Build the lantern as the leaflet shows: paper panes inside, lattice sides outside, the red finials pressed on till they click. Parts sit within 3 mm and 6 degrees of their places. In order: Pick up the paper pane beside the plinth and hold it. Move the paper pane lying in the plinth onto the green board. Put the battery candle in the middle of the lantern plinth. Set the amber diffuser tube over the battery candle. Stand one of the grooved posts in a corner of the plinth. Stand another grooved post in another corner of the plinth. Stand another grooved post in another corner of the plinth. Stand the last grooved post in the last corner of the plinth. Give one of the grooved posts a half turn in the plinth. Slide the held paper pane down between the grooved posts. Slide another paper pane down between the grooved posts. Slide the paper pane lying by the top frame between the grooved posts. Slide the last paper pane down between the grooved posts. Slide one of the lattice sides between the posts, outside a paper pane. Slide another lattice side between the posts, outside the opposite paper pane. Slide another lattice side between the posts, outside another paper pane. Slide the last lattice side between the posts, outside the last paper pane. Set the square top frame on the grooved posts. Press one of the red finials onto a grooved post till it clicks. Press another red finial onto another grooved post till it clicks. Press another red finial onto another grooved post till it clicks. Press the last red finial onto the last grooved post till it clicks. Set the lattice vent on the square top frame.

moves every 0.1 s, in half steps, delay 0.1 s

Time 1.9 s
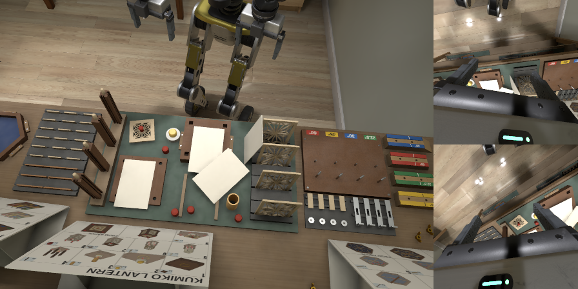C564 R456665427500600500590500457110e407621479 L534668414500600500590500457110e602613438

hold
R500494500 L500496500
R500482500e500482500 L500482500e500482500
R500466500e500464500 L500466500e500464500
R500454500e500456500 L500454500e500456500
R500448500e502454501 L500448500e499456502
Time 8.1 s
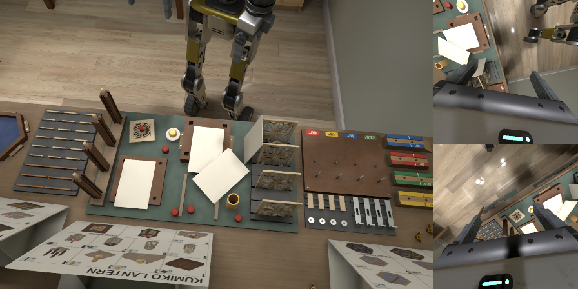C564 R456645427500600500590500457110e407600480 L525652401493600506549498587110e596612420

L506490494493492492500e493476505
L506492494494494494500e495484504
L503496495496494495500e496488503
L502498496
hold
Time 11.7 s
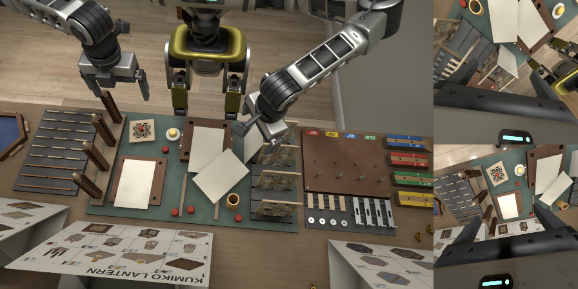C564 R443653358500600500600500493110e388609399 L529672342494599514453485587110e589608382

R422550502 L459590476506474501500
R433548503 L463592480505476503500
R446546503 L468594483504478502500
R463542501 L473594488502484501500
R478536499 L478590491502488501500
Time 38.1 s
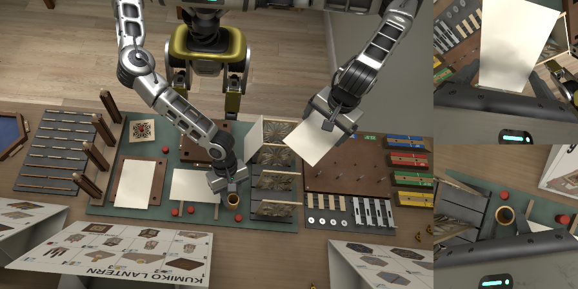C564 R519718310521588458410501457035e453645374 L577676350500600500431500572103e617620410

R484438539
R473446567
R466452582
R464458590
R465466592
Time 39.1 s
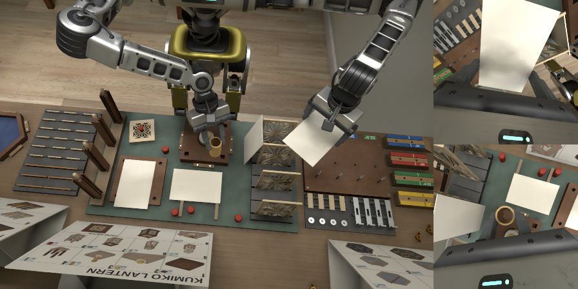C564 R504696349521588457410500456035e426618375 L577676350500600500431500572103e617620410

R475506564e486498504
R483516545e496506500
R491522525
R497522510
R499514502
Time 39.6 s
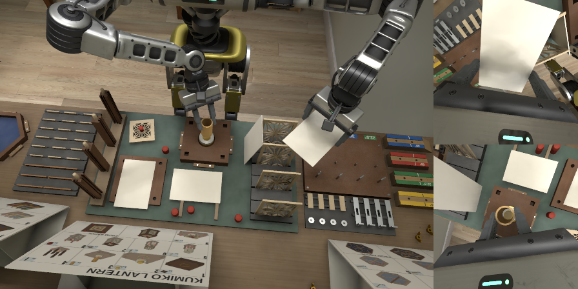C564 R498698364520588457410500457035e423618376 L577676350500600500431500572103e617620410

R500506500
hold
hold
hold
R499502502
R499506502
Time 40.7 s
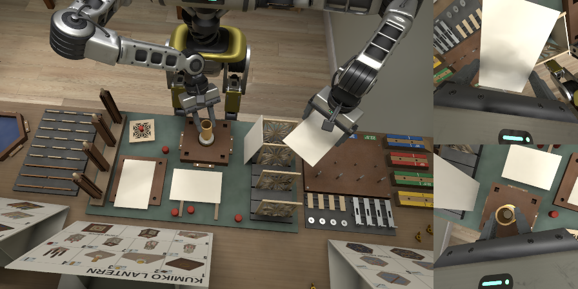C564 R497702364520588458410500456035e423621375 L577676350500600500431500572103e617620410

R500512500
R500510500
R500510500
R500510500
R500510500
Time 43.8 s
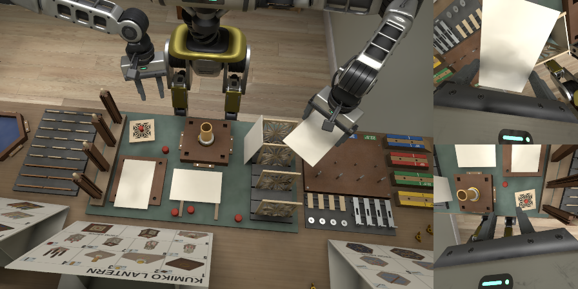C564 R456676375507598479401504485042e383609404 L577677350500600500431500572103e617620410

R398480518518520505500e448526581
R395492519520520506500
R399506519520518506500
R417526515516516504500
R438542510510512503500
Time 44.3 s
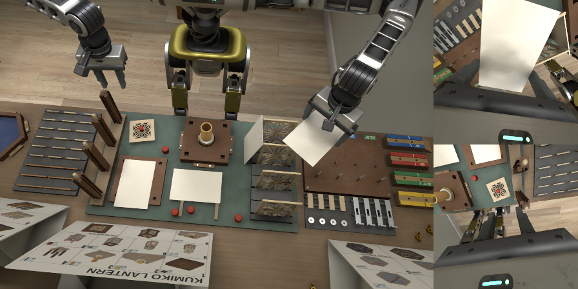C564 R429672381502600495400502502042e369618426 L577676350500600500431500572103e617620410

R462546507505506503500
R482540504
R495524502
R498508499
hold
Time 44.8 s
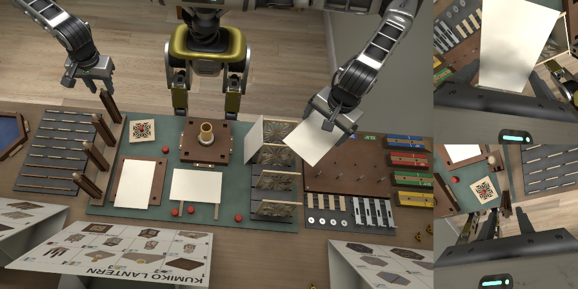C564 R420682382500600500400500507042e367625432 L577677350500600500430500572103e617620410

hold
R499518502500504500500
R497536501503506499500
R497540501503506499500
R500534500
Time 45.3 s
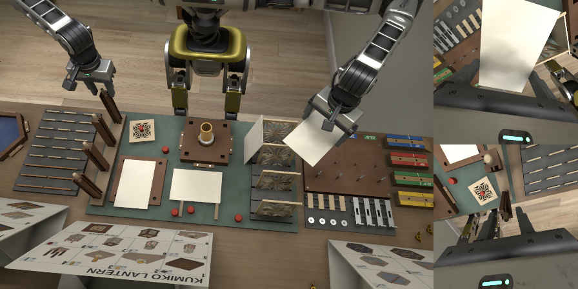C564 R419686382500600501400500510042e367626431 L577676350500600500431500572103e617620410

R502534501
R499532502
R499520502
R500506500
hold
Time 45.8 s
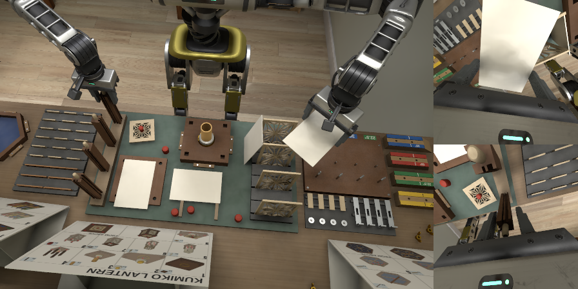C564 R419694383500600501401500511042e367628430 L577676350500600500431500572103e617620410

R500498500500500500460
R500500500500500500460
R500500500500500500469
hold
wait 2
R500476500e500488504
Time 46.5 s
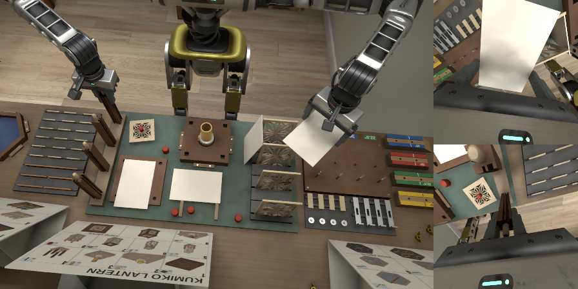C564 R419694383500600501401500511024e367628430 L577677350500600500431500572103e617620410

R500452500
R501444494
R503448486
R521456461
R545466440500498500500
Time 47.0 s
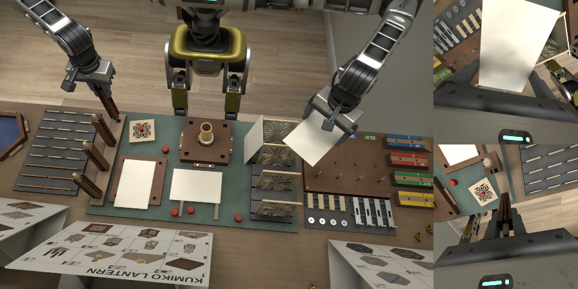C564 R419683381500600501401500511024e367624430 L577676350500600500430500572103e617620410

R569476434
R581484441e555452409
R588488449e561458415
R591492453498498499500e568468418
R594496455
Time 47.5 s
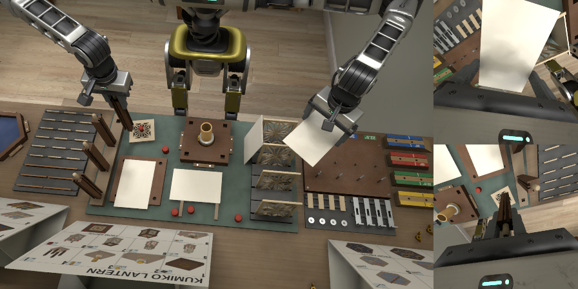C564 R437677366500600501401500510024e380612407 L577676350500600500431500572103e617620410

R595498457
R595500462
R596500465
R597502466498498499500
R598504468
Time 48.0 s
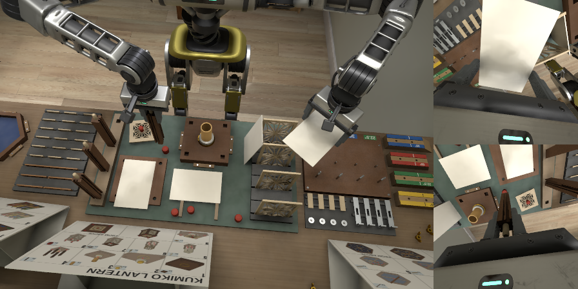C564 R463676355500600501400500510024e401608388 L577676350500600500431500572103e617620410

R599506471e593500461
R599508475
R600510478
R597512483500498500500
R588516492
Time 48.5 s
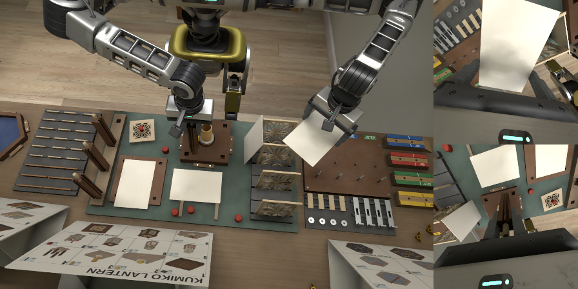C564 R491678347500600501400500509024e427610377 L577677350500600500431500572103e617620410

R577520500
R558520510
R541522517
R522520514
R508518506
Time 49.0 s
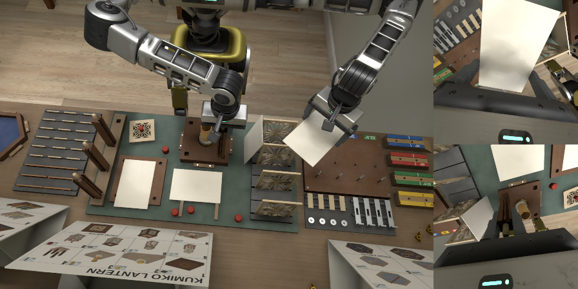C564 R510684348500600501400500508024e444615375 L577676350500600500431500572103e617620410

R501512503
hold
hold
hold
hold
R500504500
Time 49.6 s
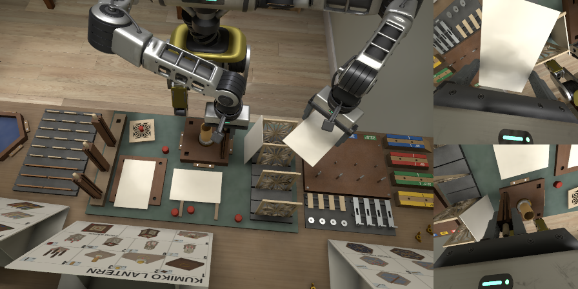C564 R511686349500600501400500508024e445616375 L577677350500600500431500572103e617620410

R500508500
R500512500
R500510500
R500510500
R500510500
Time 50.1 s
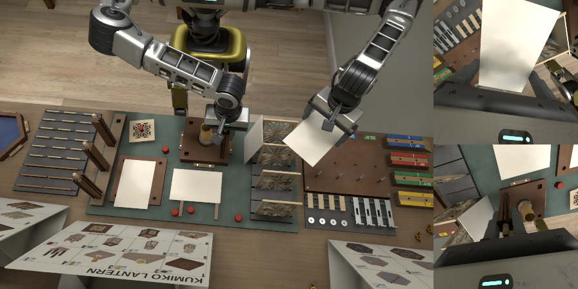C564 R511689349500600501400500508024e445617375 L577677350500600500431500572103e617620410

R500508500
R500508500
R499510502
R499510502
R500510500
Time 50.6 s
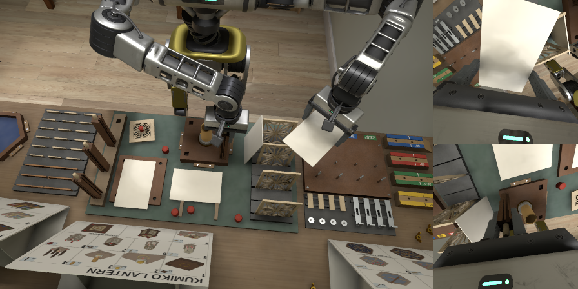C564 R511691349500600501400500508024e446618374 L577677350500600500431500572103e617620410

R500506500
hold
hold
R500504500500500500514
hold
hold
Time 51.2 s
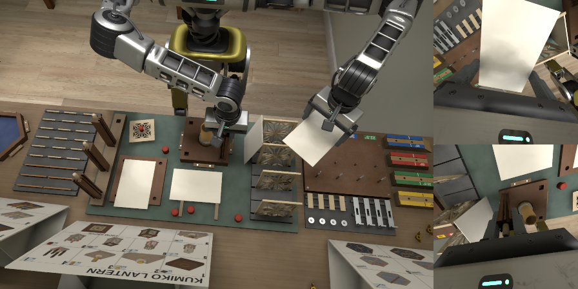C564 R511692349500600501400500508037e446619374 L577676350500600500431500572103e617620410

hold
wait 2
R500468500
R500436500
R500422500
R496426500500500500504
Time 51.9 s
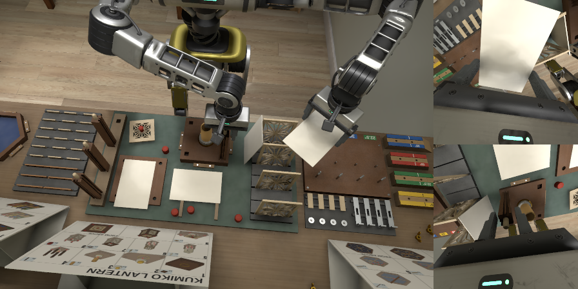C564 R511686349500600501400500508038e445616375 L577677350500600500431500572103e617620410

R470436502
R440446507
R413460511
R403470512
R399476512e406476527
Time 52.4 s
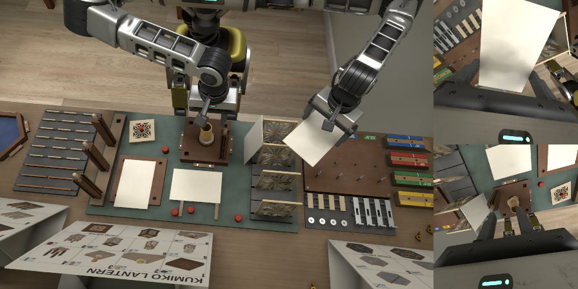C564 R499670351500600500400500508042e433607378 L577677350500600500431500572103e617620410

R396482513
R396486513
R394490512
R394494512
R394496512499500502500
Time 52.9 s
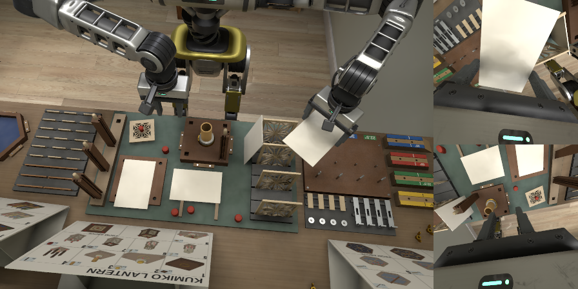C564 R471665354501600500400500508042e407604387 L577677350500600500431500572103e617620410

R396500513
R396506513
R397512511e432522559
R397516511e439524560
R400526510e444532559
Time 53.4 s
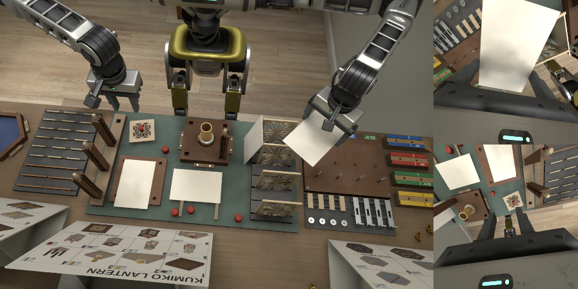C564 R442666357500600500400500508042e385609402 L577677350500600500431500572103e617620410

R406536511e450538555
R425546510e463534544
R446552508
R469550504
R486542501
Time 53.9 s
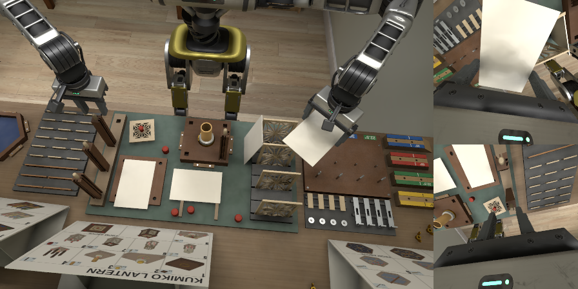C564 R420676360500600500400500508042e374618415 L577676350500600500431500572103e617620410

R496524500
hold
hold
R497518501500502500500
R497536501501504498500
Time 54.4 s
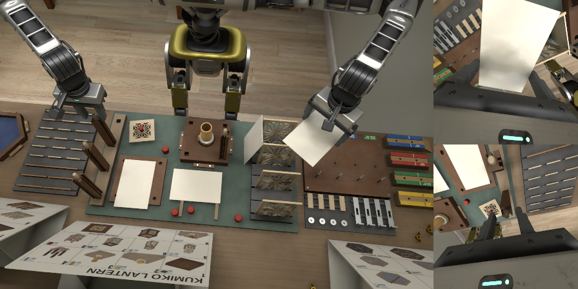C564 R418682360500600500400500508042e373620416 L577677350500600500431500572103e617620410

R497540501
R497536501
R500534500
R502532501
R500520500
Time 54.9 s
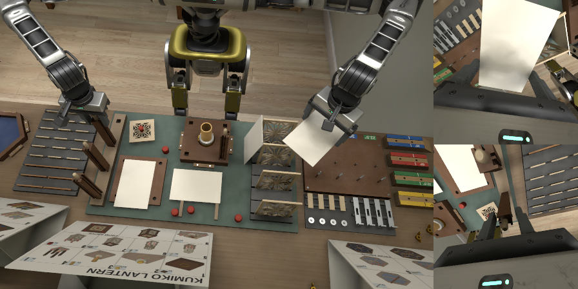C564 R417692360501600501400500510042e372623415 L577676350500600500431500572103e617620410

hold
hold
R500498500500500500460
R500498500500502500460
R500500500500502500476
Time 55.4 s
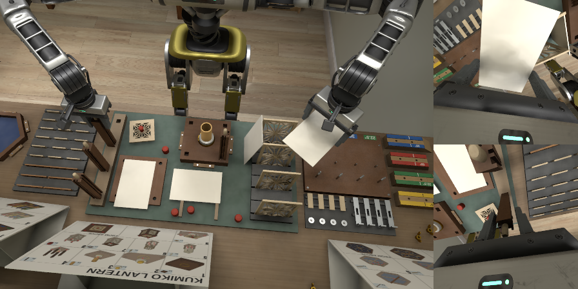C564 R417694360501600501400500510025e372624415 L577676350500600500431500572103e617620410

R500500500500500500500
hold
hold
R500476500
R500454500
R502444501e502480505
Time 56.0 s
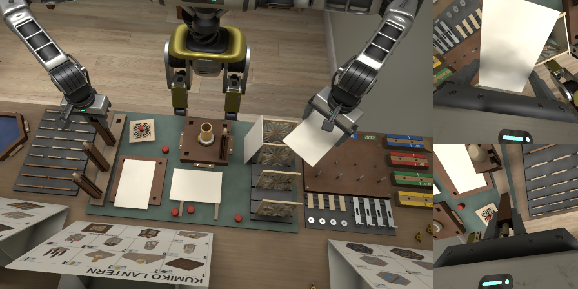C564 R417692360501600501401500510024e372624415 L577677350500600500431500572103e617620410

R507446499e504478502
R535452494e514474482
R565460489500498500500e529470459
R585472489e541468445
R594482489
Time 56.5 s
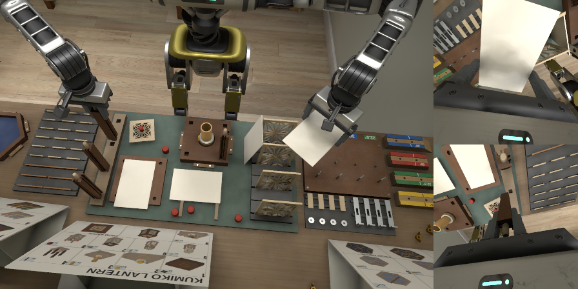C564 R425679359500600500400500510024e376617412 L577676350500600500431500572103e617620410

R598490486
R598496486500498500500
R598500486
R600504487
R600508487e575488447
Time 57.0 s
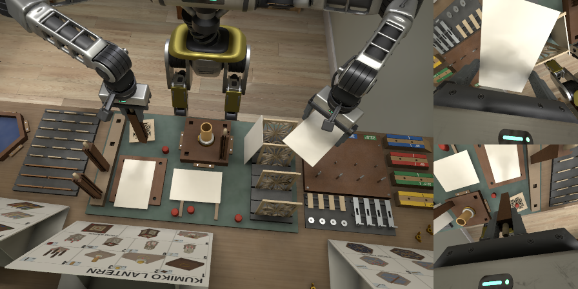C564 R451676356500600501400500508024e391612394 L577676350500600500431500572103e617620410

R595512487e577492453
R585516489498498499500e572500459
R573520491
R557524491
R540528494
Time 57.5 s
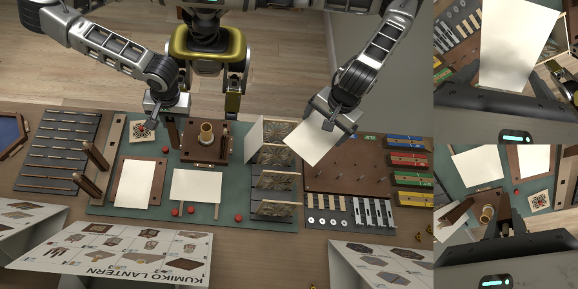C564 R475680353500600500400500507024e411611382 L577676350500600500431500572103e617620410

R520526497
R505520498
R500510500
R499504502
hold
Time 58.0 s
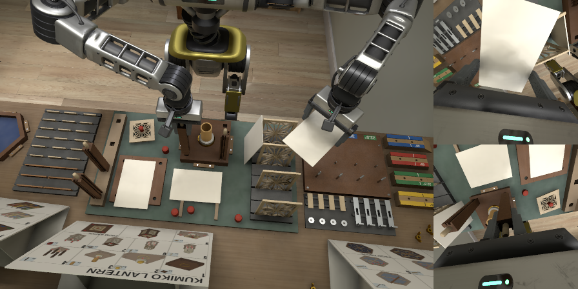C564 R481686352500600500400500508024e416614379 L577676350500600500431500572103e617620410

hold
hold
R500502500
R500506500
R500510500
R500510500
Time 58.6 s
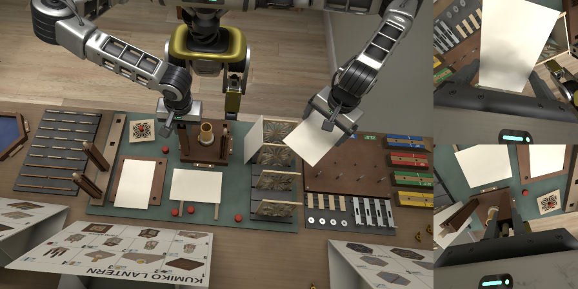C564 R481687352500600500400500508024e416614379 L577677350500600500431500572103e617620410

R500510500
R500510500
R500510500
R500510500502500501500
R500510500
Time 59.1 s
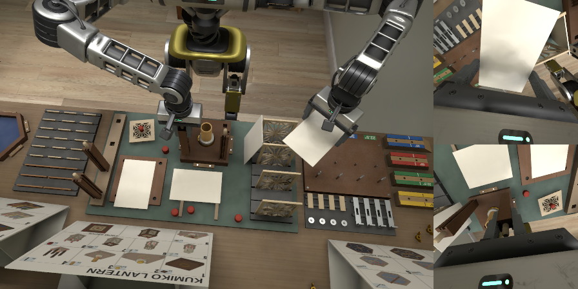C564 R481690352500600500400500507024e416615378 L577676350500600500431500572103e617620410

R499510502
R499510502
R499510502
R500508500
hold
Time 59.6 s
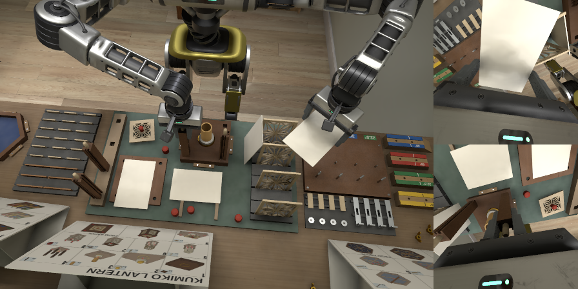C564 R481692352500600500400500508024e416617378 L577676350500600500431500572103e617620410

hold
R500500500
hold
hold
hold
R500500500500500500514
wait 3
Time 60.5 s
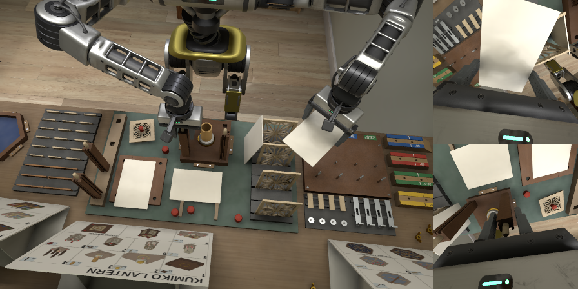C564 R481692352500600500400500508038e417617378 L577677350500600500431500572103e617620410

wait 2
R500472500
R499442502
R499428502
R496428500500500500504
R476434494
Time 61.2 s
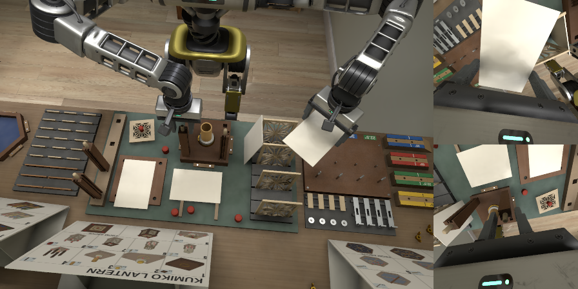C564 R481682352500600500400500507038e416612380 L577676350500600500431500572103e617620410

R449442489
R425452483
R411464480
R405474479
R401482477
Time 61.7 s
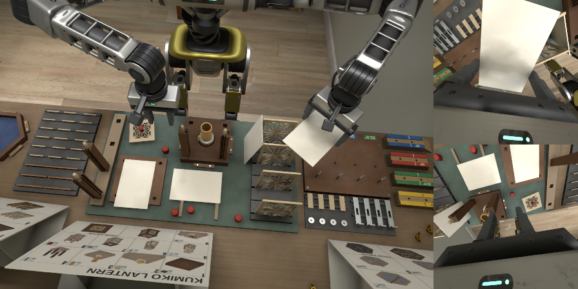C564 R466667348500600500400500508042e404608386 L577676350500600500431500572103e617620410

R399488478e450504535
R399496478
R399504478
R401514477
R405526479
